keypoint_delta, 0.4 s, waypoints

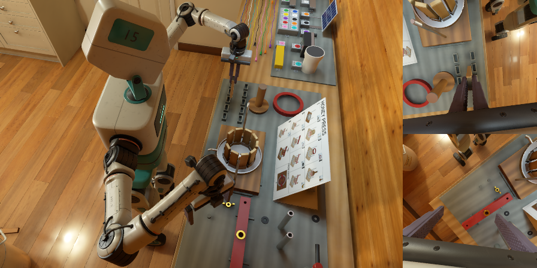R 24 859 324, 0 100 0, 84 0 54, 128. L 153 918 983, 0 100 1, -98 0 21, 11. Base. Camera 1178, 0 81 59, 100 0 0

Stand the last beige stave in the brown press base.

R500500500500500500500500500 L479473358511501496490500500 B500500500
